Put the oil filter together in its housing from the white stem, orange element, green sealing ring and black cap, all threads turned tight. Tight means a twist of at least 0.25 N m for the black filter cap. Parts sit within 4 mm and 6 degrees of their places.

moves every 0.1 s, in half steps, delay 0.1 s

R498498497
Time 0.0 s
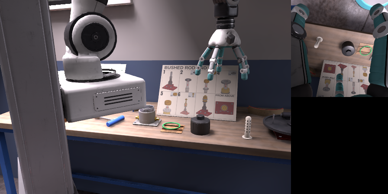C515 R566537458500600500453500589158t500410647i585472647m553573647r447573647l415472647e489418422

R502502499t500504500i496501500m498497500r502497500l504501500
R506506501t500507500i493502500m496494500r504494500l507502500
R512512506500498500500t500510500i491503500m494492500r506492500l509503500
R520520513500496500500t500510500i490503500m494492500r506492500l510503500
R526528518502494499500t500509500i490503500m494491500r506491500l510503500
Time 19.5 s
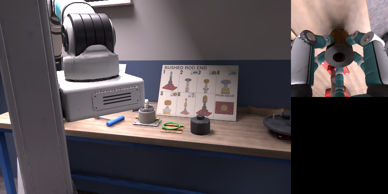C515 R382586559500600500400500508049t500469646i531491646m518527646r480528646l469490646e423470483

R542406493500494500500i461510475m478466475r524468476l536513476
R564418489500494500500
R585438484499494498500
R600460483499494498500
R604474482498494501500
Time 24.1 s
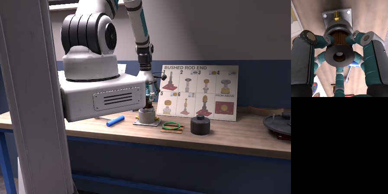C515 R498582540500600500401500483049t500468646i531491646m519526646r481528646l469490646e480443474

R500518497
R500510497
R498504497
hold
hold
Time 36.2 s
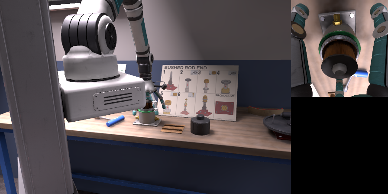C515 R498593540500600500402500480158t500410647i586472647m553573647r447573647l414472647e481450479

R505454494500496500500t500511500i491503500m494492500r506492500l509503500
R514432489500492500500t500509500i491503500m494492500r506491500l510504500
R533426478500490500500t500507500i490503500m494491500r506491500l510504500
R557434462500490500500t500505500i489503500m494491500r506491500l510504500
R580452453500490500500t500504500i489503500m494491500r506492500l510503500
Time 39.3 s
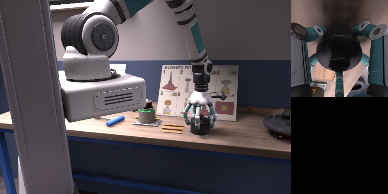C515 R558601505499600500413499450089t500448647i550484647m531543647r469542647l449483647e516456463

Rt500506500i495502500m497496500r503496500l505502500
Rt500501500i499500500m497496500r500500499l501500500
Rt500505498i493502498m496494498r504494498l507502498
Rt500510497i486504496m491488496r509487496l514504496
R499496498t500516496i480507494m488483494r513482495l521507494
R499484498i481506495
R499468498500498500500l519506495
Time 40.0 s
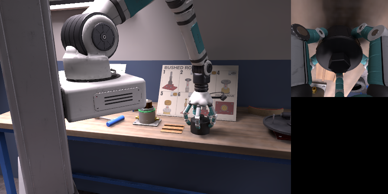C515 R558601505500600500413500450081t500452646i546485646m528539646r471540646l453485646e516456463

R496444498502494499500
R493424500500488500500
R482408509500486500500
R466404518500486500500
R447414530500486500500
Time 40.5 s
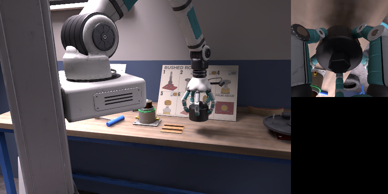C515 R555583507500600500418500443081t500452646i545485646m528539646r471540646l453485646e510445459

R430432537500484500500
R418454544498484501500
R412468549498484501500
R408478551500486500500
R407480552501486502500
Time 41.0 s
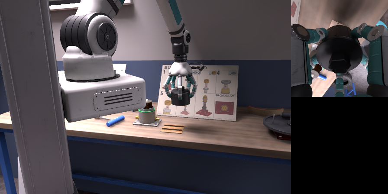C515 R535569519501600499427500432081t500452646i545485646m528539646r471540646l453485646e496435458

R406482551501484502500
R408482551501484502500
R408484551501486502500
R410488550500486500500
R420498543500484500500
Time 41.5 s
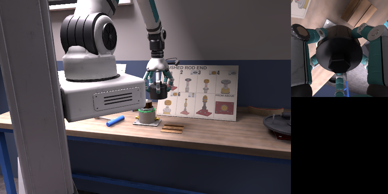C515 R510565533500600500437500422081t500452646i545485646m528539646r471540646l453485646e484434462

R434510535501484502500
R460530520501486502500
R480546507501486502500
R494544502501490502500
R499532498500494500500i482507495m488485495r511483495
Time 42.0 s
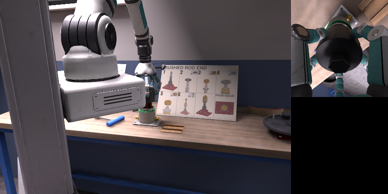C515 R498573540500600499448500414081t500452646i545485646m528539646r471540646l453485646e478438469

R500516497
hold
hold
R499504496
R499512496
R499514496
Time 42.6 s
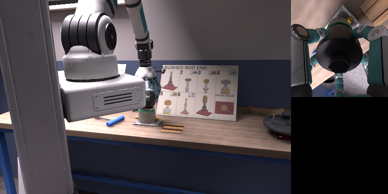C515 R498577540500600499450500414081t500452646i545485646m528539646r471540646l453485646e479441472

R499510498
R499506498
R499506498
R499506496
R499504496
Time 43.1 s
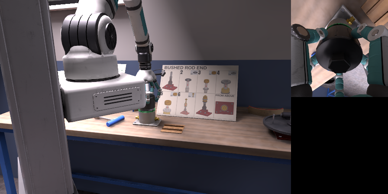C515 R498580540500600499449500414081t500452646i545485646m528539646r471540646l453485646e479443473

hold
hold
R499500496500522500500
R499500496500548500500
R499500498500574500500
